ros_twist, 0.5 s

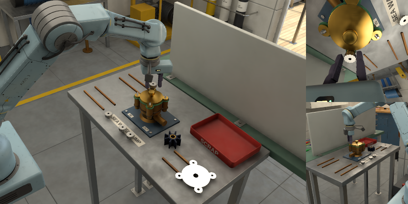R 603 -117 116, 0 0 -100, -89 46 0, 34. Base. Camera 31 -811 717, 52 61 -60, 78 -63 4

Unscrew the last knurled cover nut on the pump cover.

twist: {linear: {x: 0.027, y: 0.016, z: 0.001}, angular: {x: 0.01, y: 0.00, z: -2.03}}
gripper: {position: 0.034}
cmd_vel: {linear: {x: 0.000, y: 0.000}, angular: {z: 0.000}}
